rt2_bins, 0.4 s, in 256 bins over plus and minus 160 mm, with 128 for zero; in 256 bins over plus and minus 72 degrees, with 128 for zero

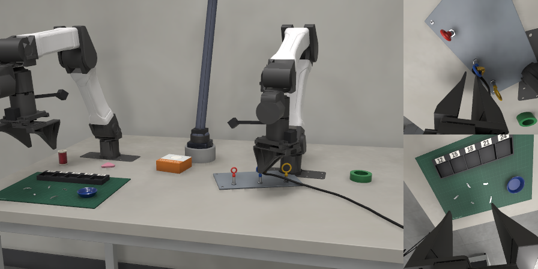R 399 -297 127, -5 2 -100, 2 100 2, 75. L 205 244 52, 0 0 -100, -90 43 0, 17. Camera 1313 450 403, -92 -31 -22, -32 95 -1

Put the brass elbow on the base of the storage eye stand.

0 128 128 128 128 128 128 0 129 128 129 128 129 128 197
